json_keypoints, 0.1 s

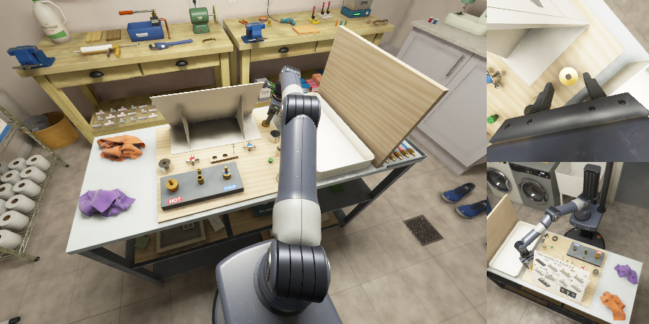R 708 -213 61, 14 24 -96, 86 -51 0, 60. Base. Head -17 52. Camera 14 130 683, 59 -18 -79, -30 -96 0
{"arm": {"points": [691.2, -241.5, 176.7, 673.3, -192.5, 61.5, 742.1, -232.8, 61.3]}, "base": [0.0, 0.0, 0.000], "head": [-0.300, 0.902]}

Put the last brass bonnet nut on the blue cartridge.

{"arm": {"points": [694.5, -238.3, 158.8, 676.4, -189.3, 43.6, 745.2, -229.6, 43.3]}, "base": [0.2, -0.2, 0.001]}
